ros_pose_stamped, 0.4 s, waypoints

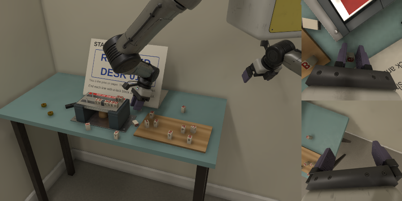R 262 -121 961, 57 0 -82, 0 -100 0, 94. L 418 371 782, -11 39 -91, 96 27 0, 25. Base. Camera -592 498 1422, 84 -17 -52, -20 -98 0
right_pose: {position: {x: 0.2623, y: -0.1205, z: 0.9610}, orientation: {x: -0.953, y: 0.002, z: -0.301, w: 0.000}}
right_gripper: {position: 0.0940}
left_pose: {position: {x: 0.4185, y: 0.3709, z: 0.7824}, orientation: {x: -0.589, y: -0.780, z: -0.125, w: 0.168}}
left_gripper: {position: 0.0250}
base: {forward: 0.0000, left: 0.0000, turn_left: 0.000}

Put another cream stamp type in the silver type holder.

right_pose: {position: {x: 0.2621, y: -0.1203, z: 0.9610}, orientation: {x: -0.953, y: 0.002, z: -0.301, w: 0.000}}
left_pose: {position: {x: 0.4182, y: 0.3711, z: 0.7865}, orientation: {x: -0.589, y: -0.780, z: -0.125, w: 0.168}}
left_gripper: {position: 0.0142}
base: {forward: -0.0001, left: -0.0002, turn_left: 0.000}
